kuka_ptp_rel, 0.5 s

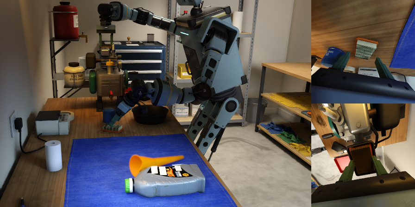R joints 126 14 -96 59 -75 96 -45, 600 -114 1123, 0 0 -100, 100 0 0, 51. L joints 43 33 -1 79 49 -74 148, 588 424 826, 51 -25 -82, 44 90 0, 75. Torso joints 461. Base. Camera 684 1890 1353, -19 -94 -29, -98 19 2

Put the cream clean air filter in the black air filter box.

R: GRIP(50.1)
L: PTP_REL {A1 -0.71, A2 -0.72, A3 0.05, A4 -1.63, A5 -0.21, A6 2.06, A7 -1.40}
